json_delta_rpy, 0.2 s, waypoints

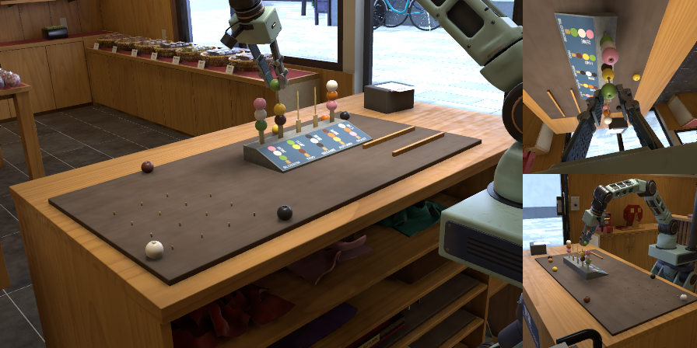R 669 12 206, 15 -46 -88, 95 30 0, 28. Base. Camera -357 881 468, 73 -58 -35, -63 -77 -5

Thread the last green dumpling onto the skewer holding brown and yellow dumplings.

{"arm": {"position": {"x": 2.9, "y": -10.9, "z": -4.2}, "rotation": {"roll": 0.0, "pitch": -0.1, "yaw": 0.1}, "grip": 0.16}, "base": {"forward": 0.0, "left": -0.1, "turn_left": 0.0}}
